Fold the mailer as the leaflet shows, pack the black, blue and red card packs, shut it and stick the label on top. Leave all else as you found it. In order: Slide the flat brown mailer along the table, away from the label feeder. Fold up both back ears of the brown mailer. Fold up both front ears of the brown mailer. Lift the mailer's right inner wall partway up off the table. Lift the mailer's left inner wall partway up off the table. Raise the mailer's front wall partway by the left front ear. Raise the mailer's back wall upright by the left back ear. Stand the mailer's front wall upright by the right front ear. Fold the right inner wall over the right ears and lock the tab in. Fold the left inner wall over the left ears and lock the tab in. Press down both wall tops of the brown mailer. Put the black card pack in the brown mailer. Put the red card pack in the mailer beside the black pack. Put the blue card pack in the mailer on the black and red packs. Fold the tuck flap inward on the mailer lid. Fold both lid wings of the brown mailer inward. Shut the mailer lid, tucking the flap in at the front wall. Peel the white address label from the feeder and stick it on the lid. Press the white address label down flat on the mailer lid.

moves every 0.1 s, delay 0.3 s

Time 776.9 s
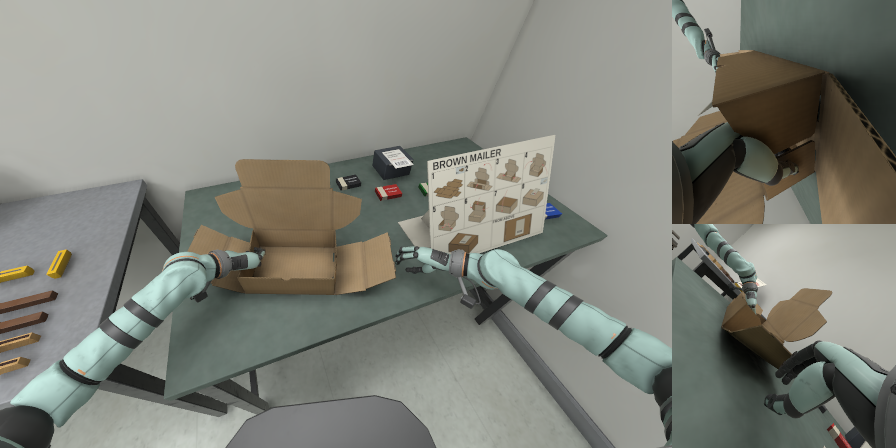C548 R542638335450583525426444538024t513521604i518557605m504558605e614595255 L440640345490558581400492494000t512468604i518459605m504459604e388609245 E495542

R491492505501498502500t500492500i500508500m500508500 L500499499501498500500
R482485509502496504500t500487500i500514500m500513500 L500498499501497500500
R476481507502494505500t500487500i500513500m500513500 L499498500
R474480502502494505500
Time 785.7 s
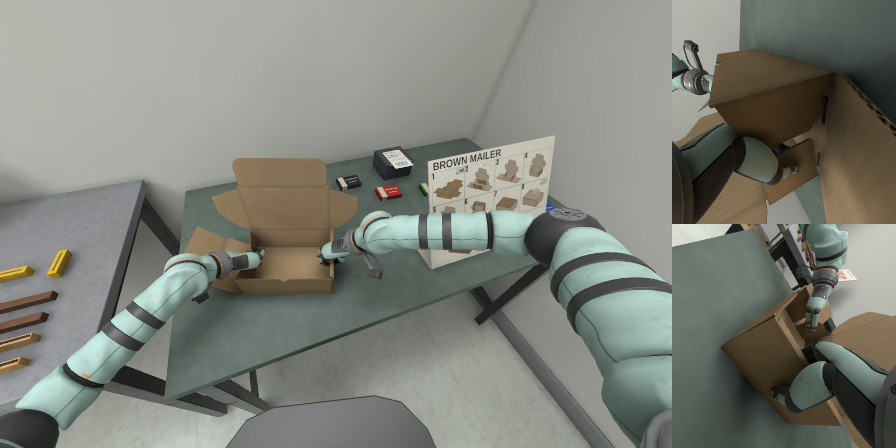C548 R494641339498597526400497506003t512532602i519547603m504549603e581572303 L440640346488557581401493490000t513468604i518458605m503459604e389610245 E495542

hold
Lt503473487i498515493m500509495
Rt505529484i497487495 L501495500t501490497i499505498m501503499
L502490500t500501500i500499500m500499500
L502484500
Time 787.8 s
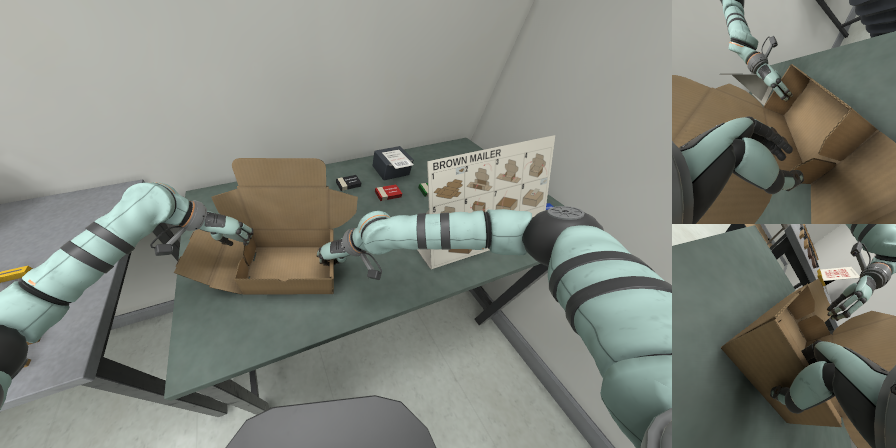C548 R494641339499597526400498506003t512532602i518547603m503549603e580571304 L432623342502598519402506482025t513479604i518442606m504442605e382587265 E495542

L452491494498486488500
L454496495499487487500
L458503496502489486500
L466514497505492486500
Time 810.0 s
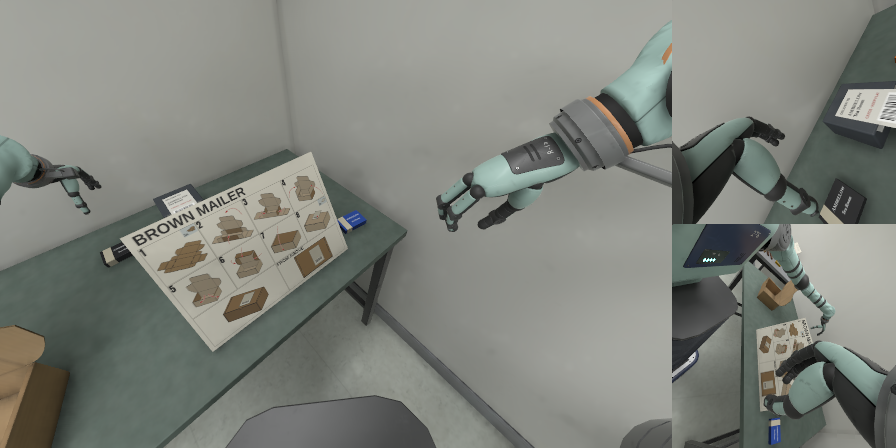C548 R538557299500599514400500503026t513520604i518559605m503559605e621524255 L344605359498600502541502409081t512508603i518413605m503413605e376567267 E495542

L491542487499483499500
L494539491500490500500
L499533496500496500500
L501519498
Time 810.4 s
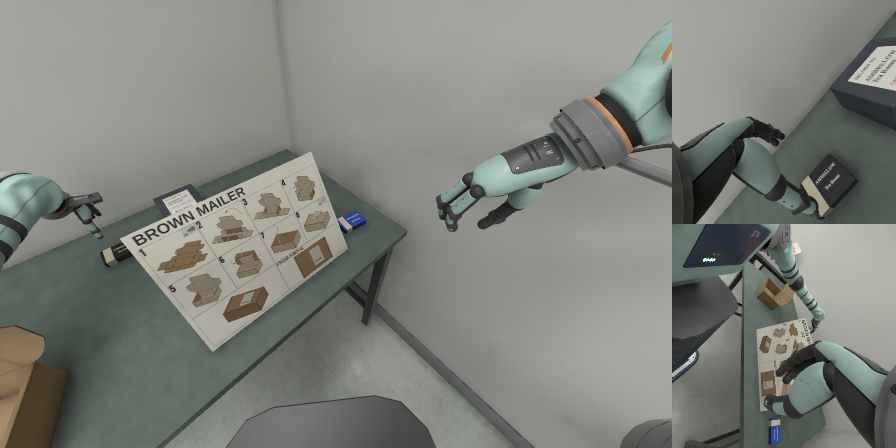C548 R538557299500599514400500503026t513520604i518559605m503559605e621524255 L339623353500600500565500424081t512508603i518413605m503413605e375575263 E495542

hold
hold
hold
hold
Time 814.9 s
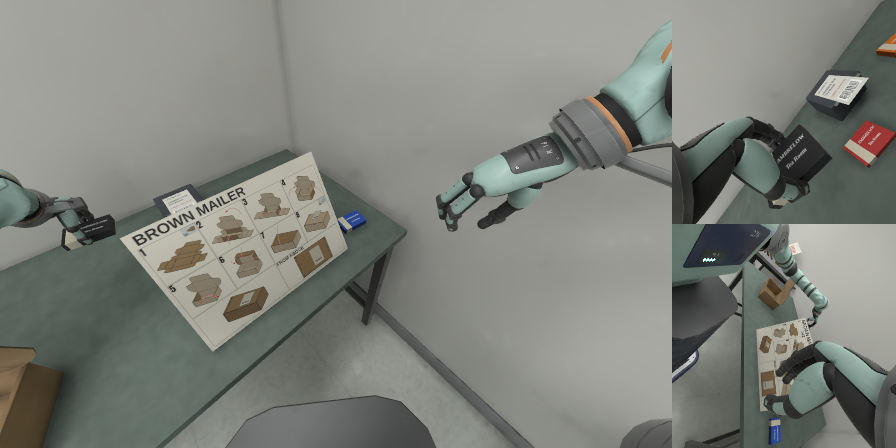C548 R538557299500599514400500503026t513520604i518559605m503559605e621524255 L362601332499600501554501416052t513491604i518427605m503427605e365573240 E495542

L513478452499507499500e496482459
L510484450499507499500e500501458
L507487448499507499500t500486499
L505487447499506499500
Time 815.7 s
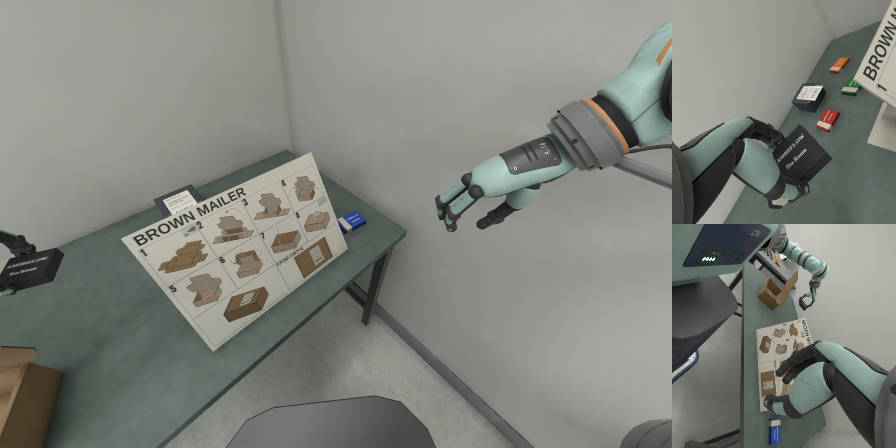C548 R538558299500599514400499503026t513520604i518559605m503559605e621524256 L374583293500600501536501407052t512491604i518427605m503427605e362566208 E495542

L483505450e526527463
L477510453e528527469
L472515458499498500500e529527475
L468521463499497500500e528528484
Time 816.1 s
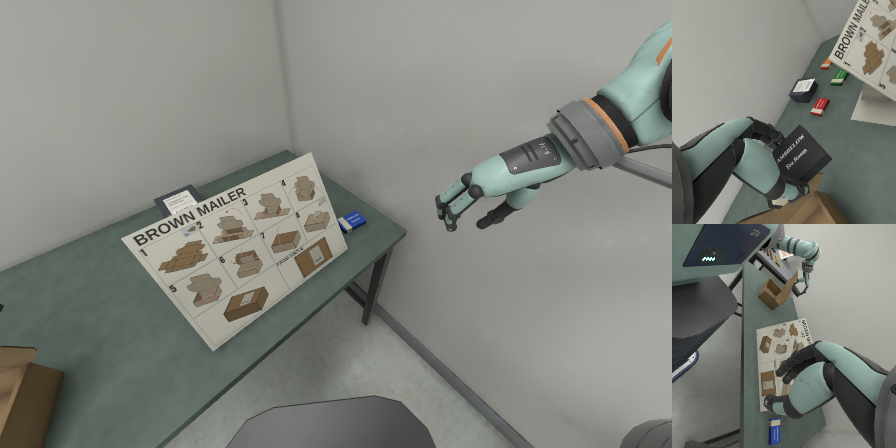C548 R538558299500599514400499503026t513520604i518559605m503559605e621524256 L371582270500600501532501405052t512491604i518427605m503427605e370577189 E495542

L465526470499497500500e524529495
L463530479499498500500e518529506
L462533484499498500500e514528513
L462534486499497500500e512526517
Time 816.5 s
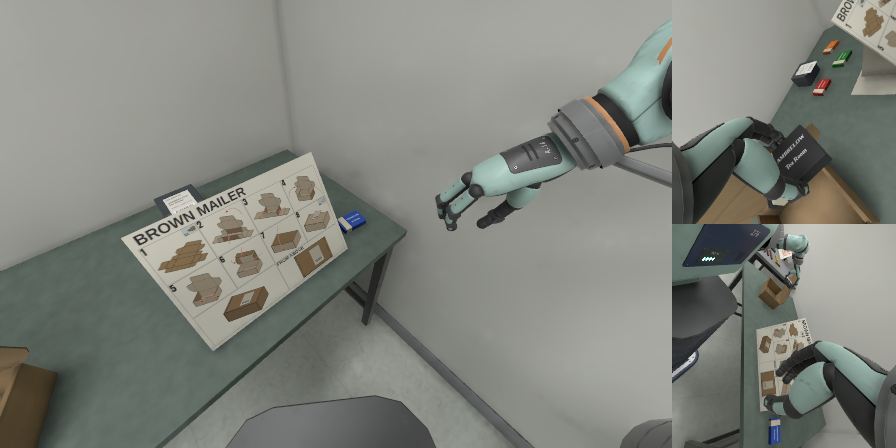C548 R538557299500599514400499503026t513520604i518559605m503559605e621524256 L358590253500600501534501406052t512491604i518427605m503427605e383590178 E495542

L462535486
L463534487500498501500
L465532488500497501500
L470527489e500511520
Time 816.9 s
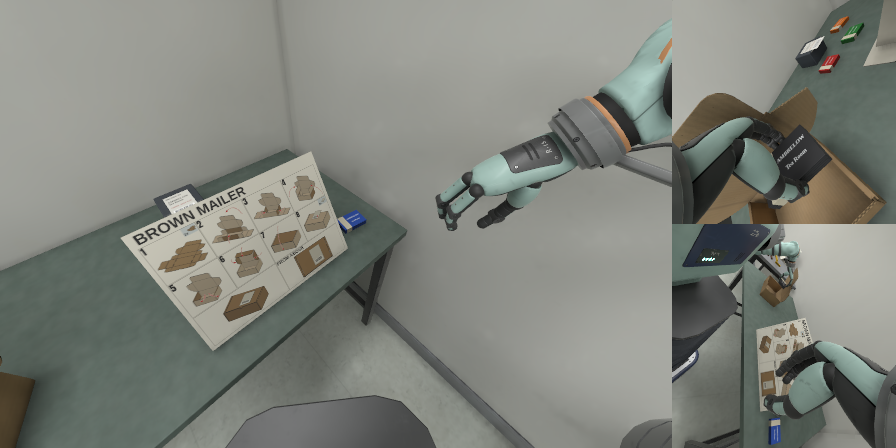C548 R538557299500599514400499503026t513520604i518559605m503559605e621524256 L341604246501600500537500407052t512491604i518427605m503427605e389603183 E495542

L479519492e499508516
L491509496
hold
hold
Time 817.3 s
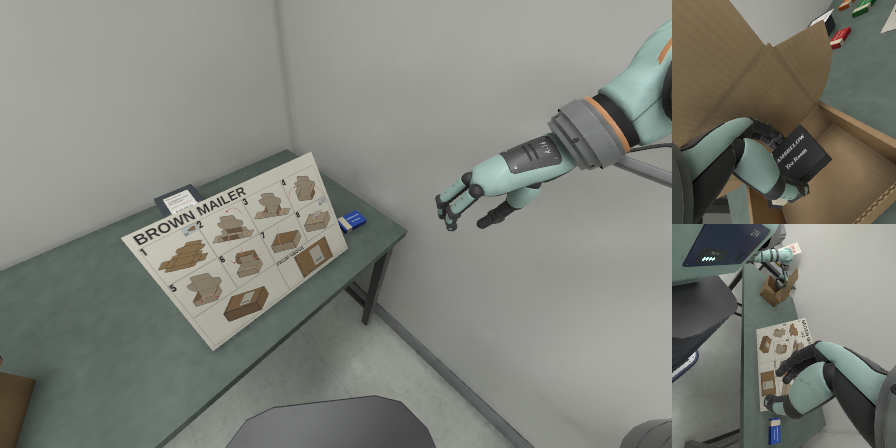C548 R538557299500599514400500503026t513520604i518559605m503559605e621524256 L328617241501600500540500408052t512491604i518427605m503427605e391609191 E495542

E501500
L500498500500499500500 E512500
E535499
E566498
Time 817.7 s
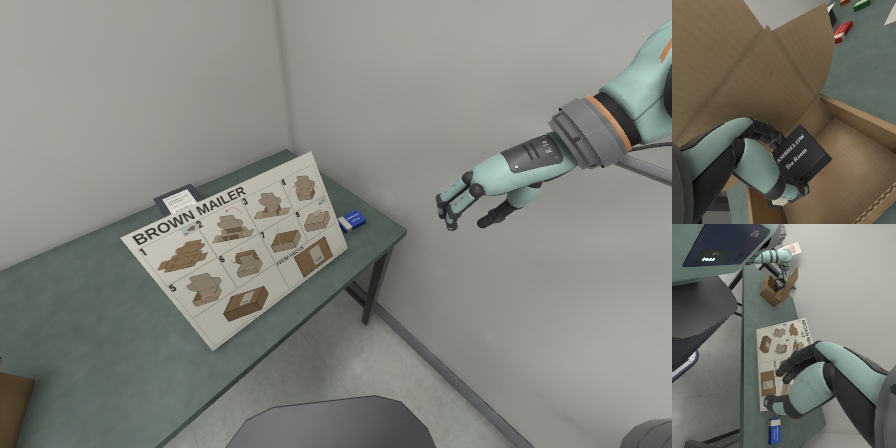C548 R538557299500599514400500503026t513520604i518559605m503559605e621524256 L326619240500600500540500408052t512491604i518427605m503427605e391610193 E495542

E597497
E623496
E643495
E653495
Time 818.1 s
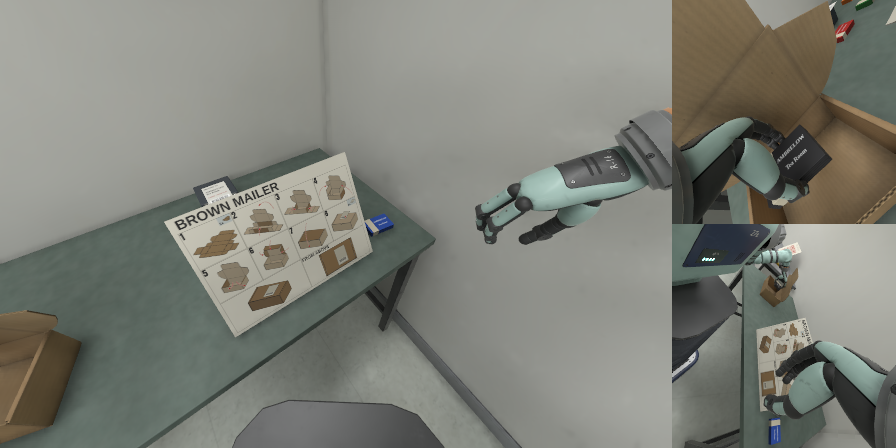C547 R550557290502599514402500521026t513520604i518559605m503559605e625524233 L331619270500600500524500403052t512491604i518427605m503427605e386610212 E505541

E654495
E646495
E629496
E605496
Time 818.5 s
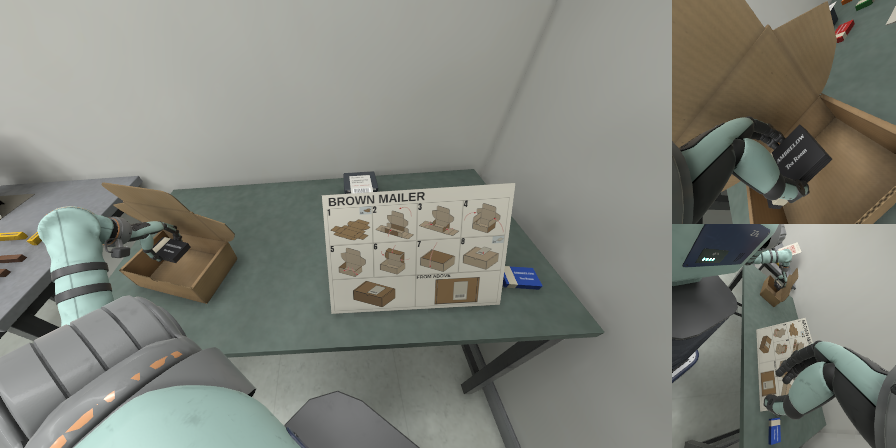C545 R575558253509599510426500568026t513520604i518559605m503559605e610525165 L376620348500600500471500404052t512491604i518427605m503427605e394610269 E536540

E574497
hold
hold
hold
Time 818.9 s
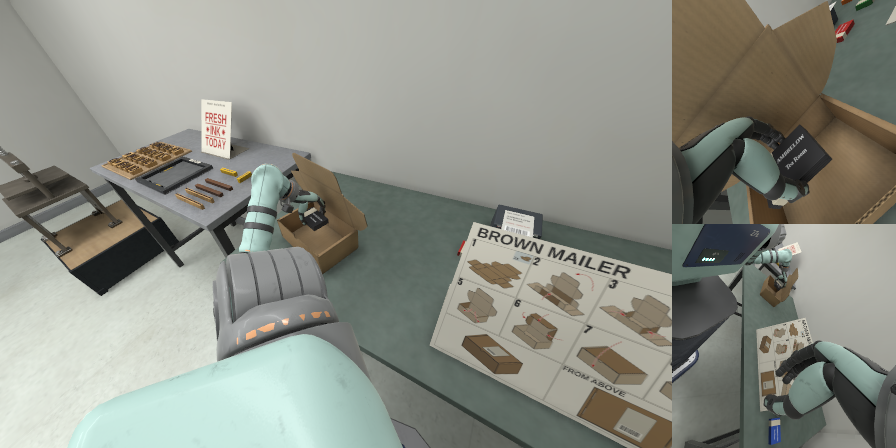C541 R575559200513599503482500598026t513520604i518559605m503559605e550526109 L473622394500600500419500441052t512491604i518427605m503427605e440612321 E572539

hold
hold
hold
hold
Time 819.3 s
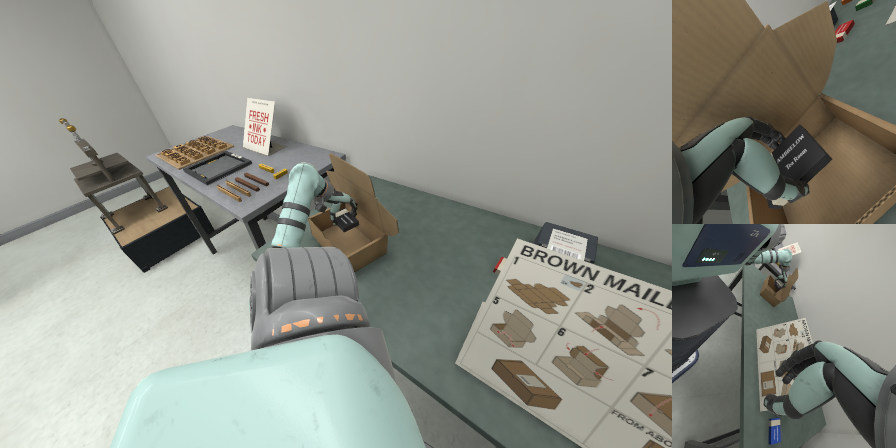C540 R572560192514599502491500600026t513520604i518559605m503559605e539526104 L489622396500600500414500449052t512491604i518427605m503427605e450612326 E578539

L494505509t502486499m500504500
L489511520500499500500
L488514523500498500500
L489515521501498500500
L492520516501498500500
L495525510e513506500
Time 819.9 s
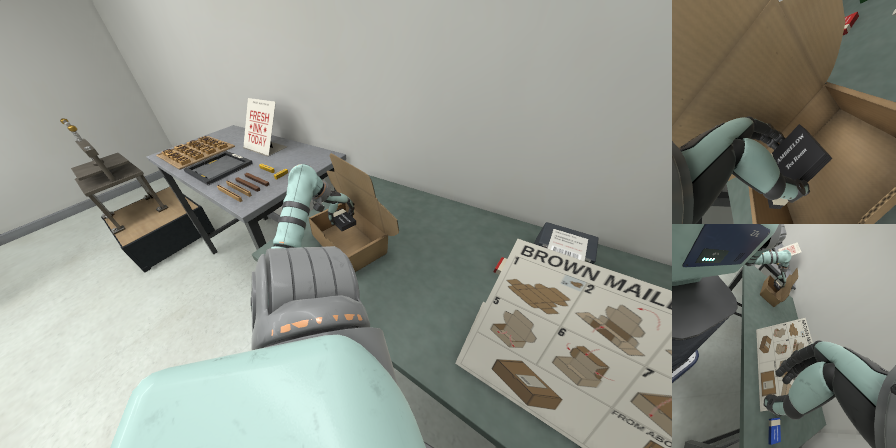C540 R572560192514599502491499600026t513520604i518559605m503559605e538526104 L487625400500600499414500449052t513491604i518427605m503427605e451612328 E578539

L497527504e513508496
L499526501
L499522499
L500518499
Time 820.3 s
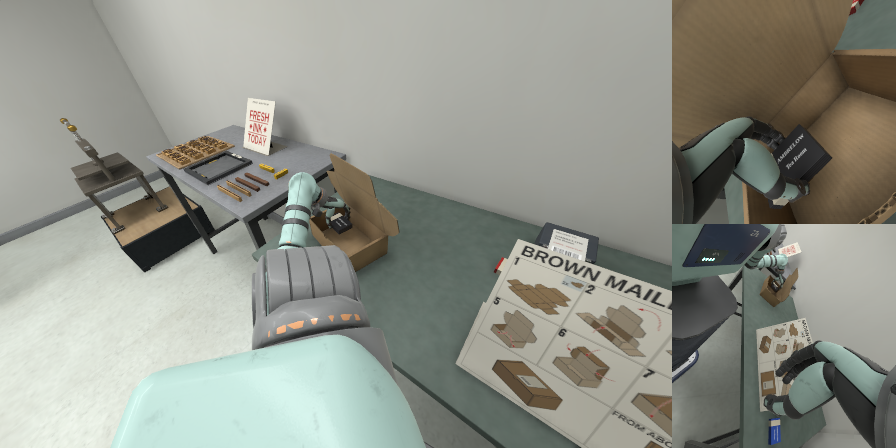C540 R572560192514599502491500600026t513520604i518559605m503559605e539526104 L483635408500600500415500447052t513491604i518427605m503427605e456612329 E578539

L500513499
L499509499
L499504499
hold
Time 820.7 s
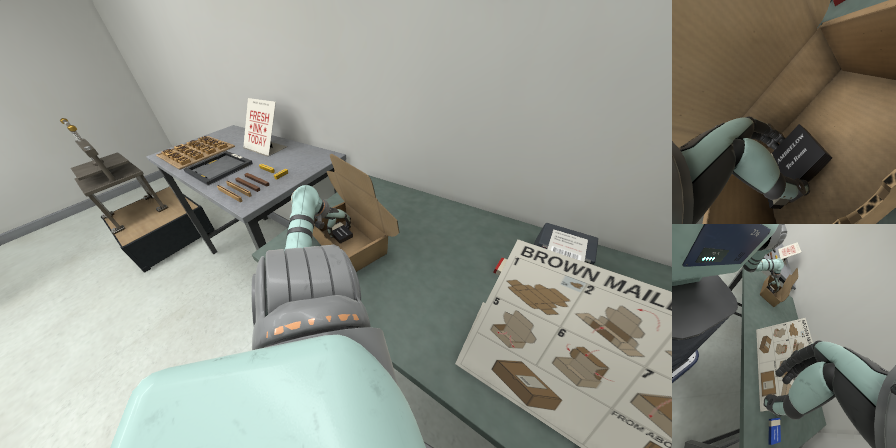C540 R572560192514599502491500600026t513520604i518559605m503559605e539526104 L483647408500600500415500447052t513491604i518427605m503427605e459615327 E578539

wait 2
Lt500493500i500505500m500502500
Lt500499500i500500501m500500501
Lt500501500i500499500m500499500
Lt500501500i500498500m500498500
Lt500502500i500498500m500498500
Lt500503500i500497500m500497500
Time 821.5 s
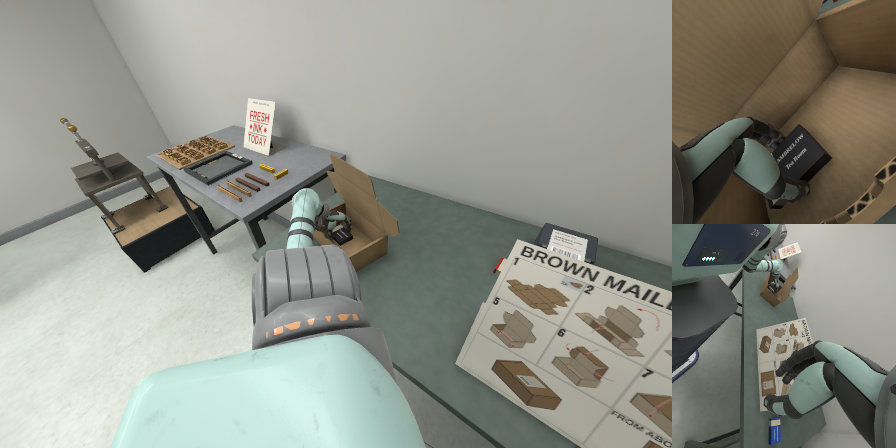C540 R572560192514599502491500600026t513520604i518559605m503559605e539527104 L483648408500600500415500447053t513492605i518427605m503426605e460616327 E578539

Lt500510500i500492500m500492500
Lt500514500i500488499m500487500
Lt500512499i500491499m500490499
Lt500507499m500495499
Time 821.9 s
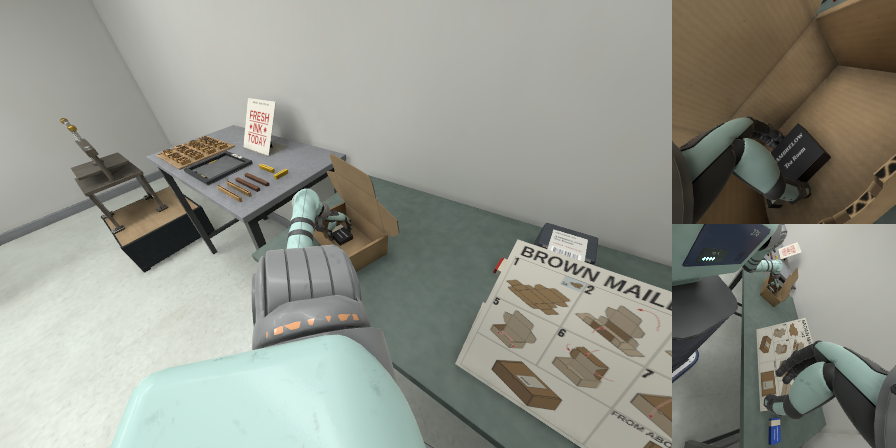C540 R572560192514599502491500600026t513520604i518559605m503559605e539526104 L483649408500600500415500447058t513494605i518424606m503424606e460616327 E578539

hold
hold
hold
hold
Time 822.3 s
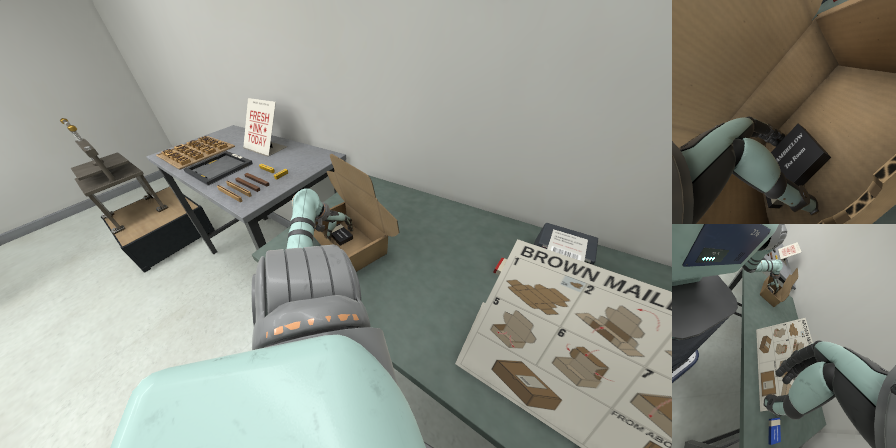C540 R572560192514599502491500600026t513520604i518559605m503559605e539526104 L483649408500600500415500447081t513508604i518413605m503412605e460616327 E578539

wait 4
L498488499
L496470497
L494459496e489492505
L493455495e488490507
L492455491
L490457483
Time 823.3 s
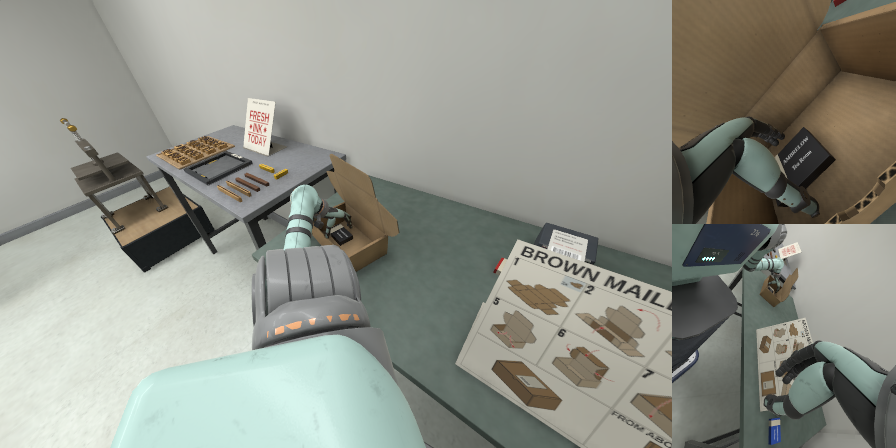C540 R572560192514599502491500600026t513520604i518559605m503559605e538526104 L483643408500600500415500447081t513509604i518413605m503413605e457615327 E578539

L488462472499502500500
L486468462499503500500
L484471456499503499500e467493476
L484471455499503499500e467491474
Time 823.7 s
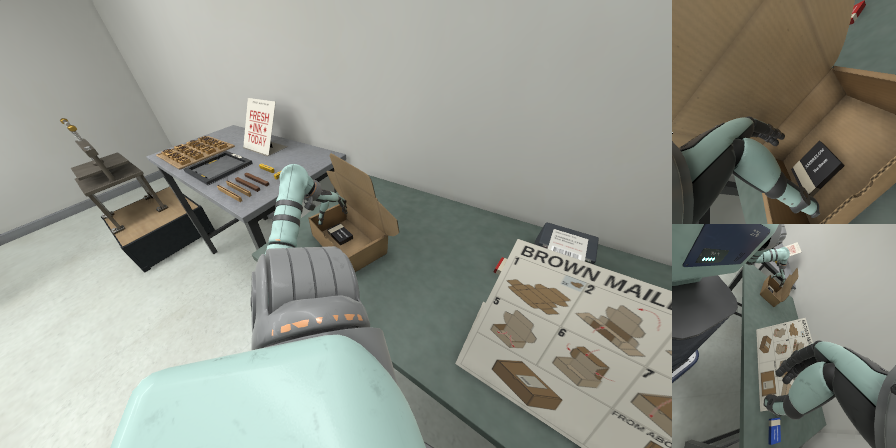C540 R572560192514599502491500600026t513520604i518559605m503559605e538526104 L480626405500600501415500447081t513509604i518413605m503413605e449610328 E578539

L489470456499504500500e466485477
L497469457499504500500e468481480
L511469462499504499500e475479489
L526469469499504499500e484478503
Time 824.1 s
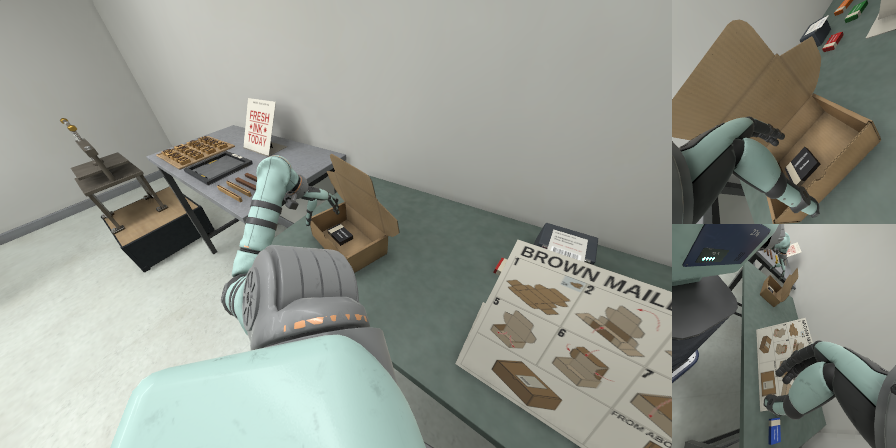C540 R572560192514599502491500600026t513520604i518559605m503559605e539526104 L474612388500600501414500450081t513509604i518413605m503413605e435606319 E578539

L536470476499503499500e491476515
L541471480499503499500e498475524
L544472482499503499500e503474530
L545474483499503499500e507471533
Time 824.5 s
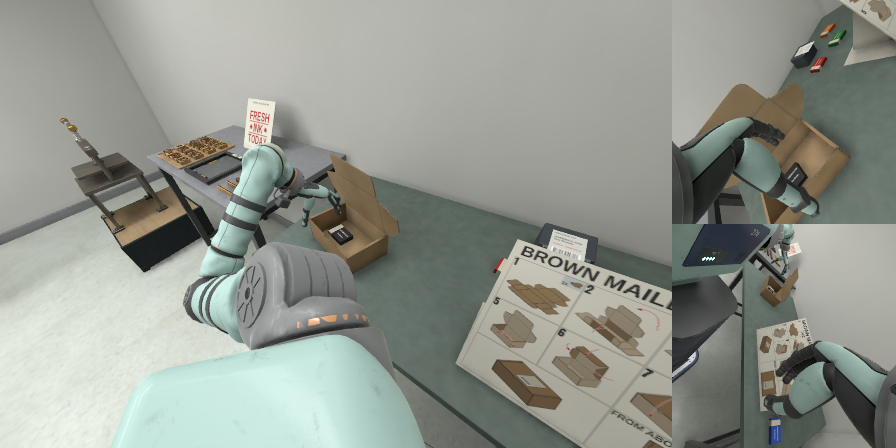C540 R572560192514599502491500600026t513520604i518559605m503559605e539527104 L476598371499600501411500455081t513509604i518413605m503413605e424597315 E578539

L547480485e515474535
L551488490500499499500e523480536
L554497495500497499500e530484536
L554504499500496499500e533487533
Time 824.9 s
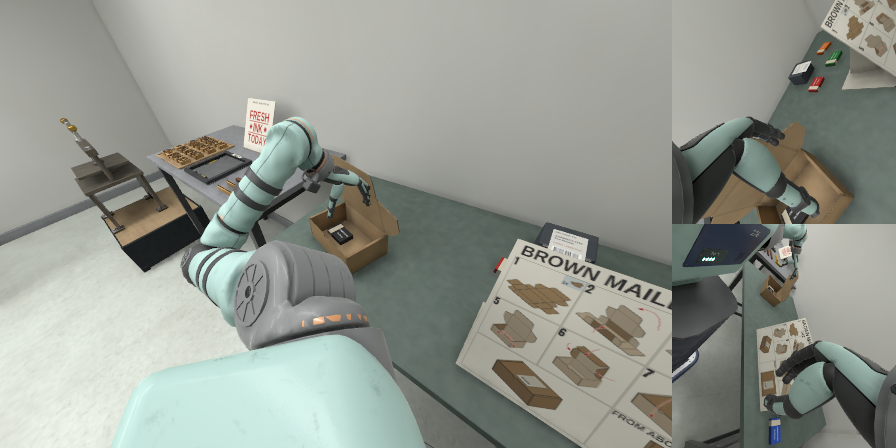C540 R572560192514599502491500600026t513520604i518559605m503559605e539526104 L496584360499600500409499459081t513509604i518413605m503413605e424585327 E578539

L553508501500495498500e536487529
L553509502500495498500e538484527
L553509502501495499500e538483525
L553509501501495499500
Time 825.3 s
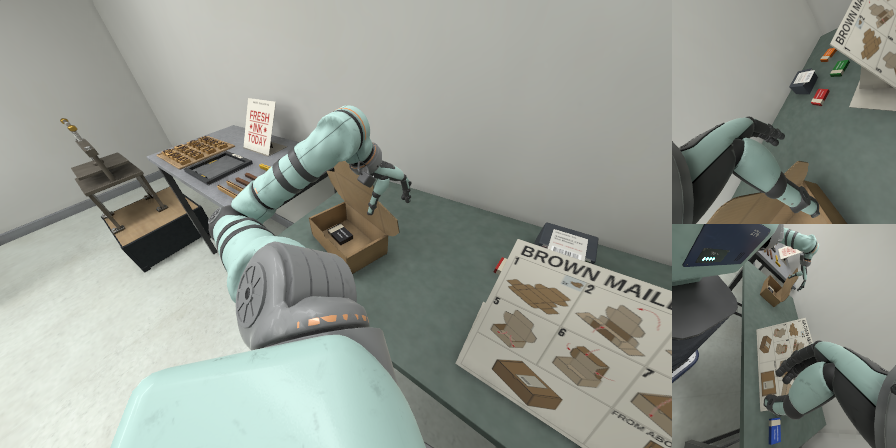C540 R572560192514599502491500600026t513520604i518559605m503559605e539526104 L520583358498600500410499456081t513509604i518413605m503412605e436576343 E578539

L553509501500494498500
L553510501500494498500
L550510501501495498500
L542512501501496498500e539468506
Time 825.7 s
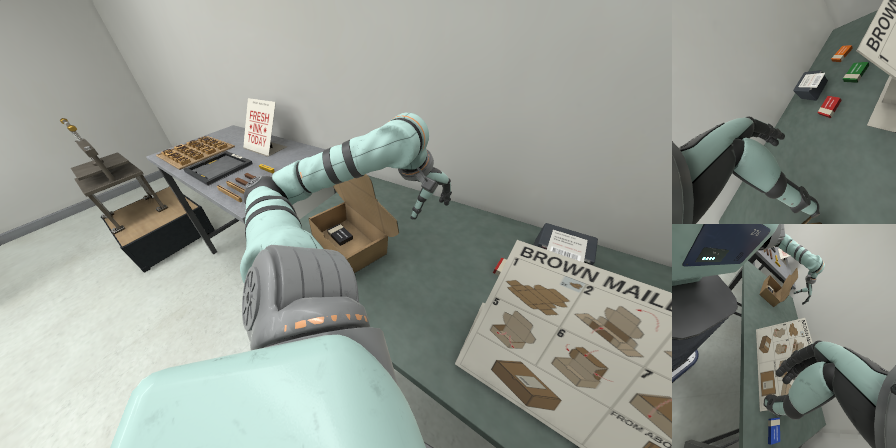C540 R572560192514599502491500600026t513520604i518559605m503559605e539527104 L543589358498600500414498449081t513509604i518413605m503412605e454567354 E578539

L536513502501496498500e537498505
Re501502500 L537519501500495498500e540533504
L542526498500495498500e544548501
L544531496501495499500e548550494
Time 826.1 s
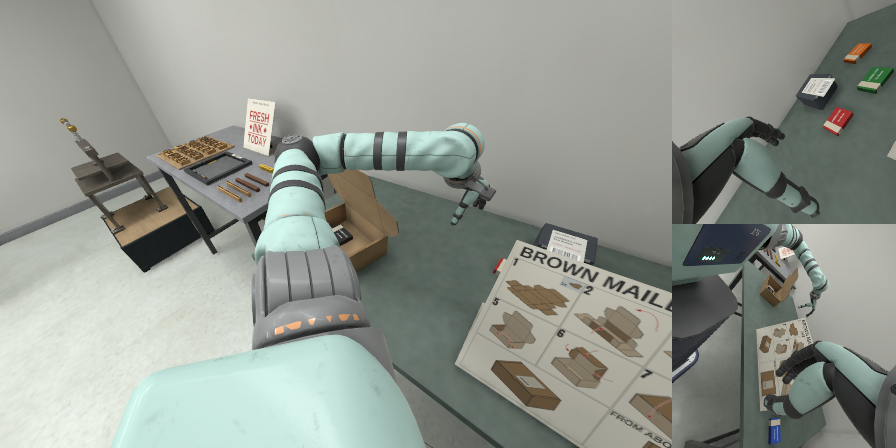C540 R572560192514599502491500600026t513520604i518559605m503559605e538527104 L565595358498600500418498443081t513509604i518413605m503412605e472551359 E578539

L543533496501495499500
L542533495501495499500
L541533494501495499500
L539535495501496499500
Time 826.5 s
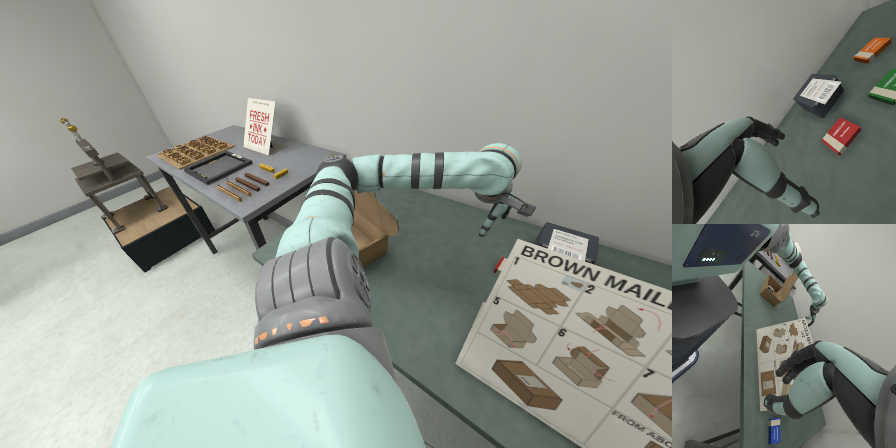C540 R572560192514599502491500600026t513520604i518559605m503559605e538527104 L580604358499600499422499437081t513509604i518413605m503412605e491568359 E578539

L536537496501496499500
L524537497
L511535499501499498500
L503522500
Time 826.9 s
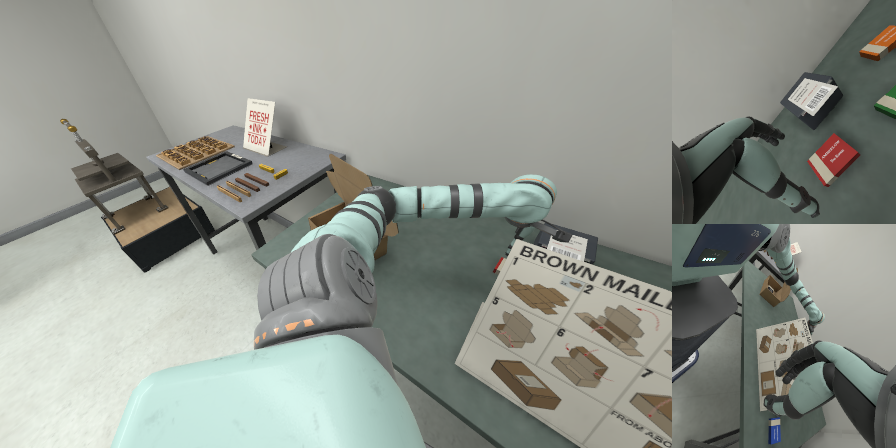C540 R572560192514599502491500600026t513520604i518559605m503559605e538527104 L598620357499600499428499431081t513509604i518413605m503412605e509582351 E578539

L499507500
hold
L500498499500500500500
hold
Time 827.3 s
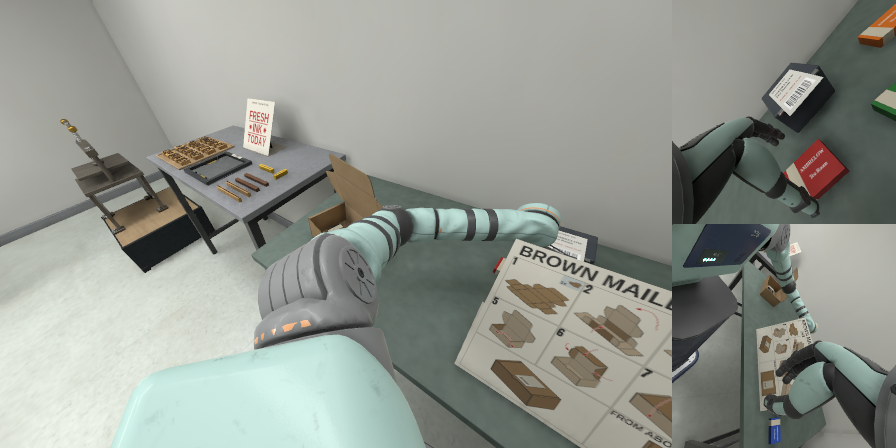C540 R572560192514599502491500600026t513520604i518559605m503559605e537527104 L607637356500600500430500429081t513509604i518413605m503412605e515589345 E578539

L499499500t500496501i500503501m500503501
L498508500500501500500t500492501i500507501m500506501
L497518499500502500500m500506500
L498521498
